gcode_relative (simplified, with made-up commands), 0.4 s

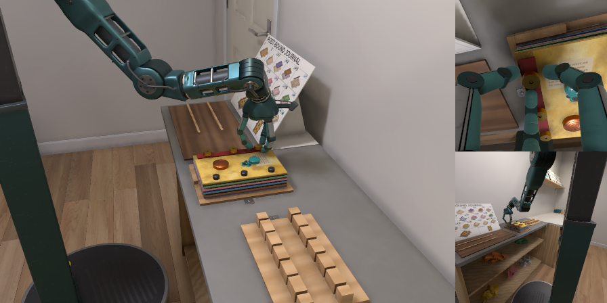R 498 -291 75, -1 1 -100, -84 -55 0, 35, tips 0 -26 152, 23 13 153, -22 13 152. Base. Camera -73 -1148 630, 42 76 -49, 88 -48 0

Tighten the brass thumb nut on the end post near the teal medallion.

G91 G1 X-0.6 Y0.1 Z-2.0 A0.0 B0.0 C0.0 S35.2
